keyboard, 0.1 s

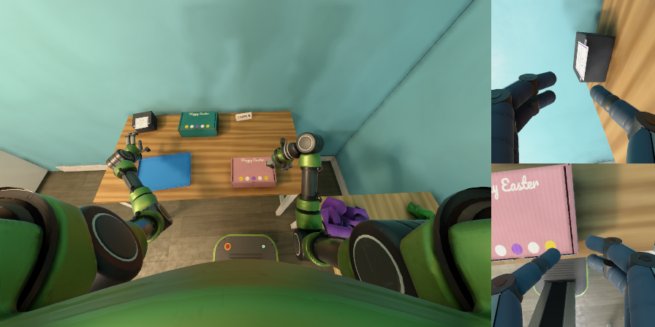R 151 680 365, 0 99 13, 100 0 3, 27, tips 0 -23 145, 12 22 147, -12 22 147. L -602 722 562, -25 17 95, 4 99 -16, 37, tips 0 28 145, 12 -26 146, -12 -27 146. Base. Head 0 61. Camera 848, 0 87 49, 100 0 0

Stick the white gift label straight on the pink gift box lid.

R> a1 f1 w1 x1 L> a1 f2 w1 x1 B 16 7 0.0
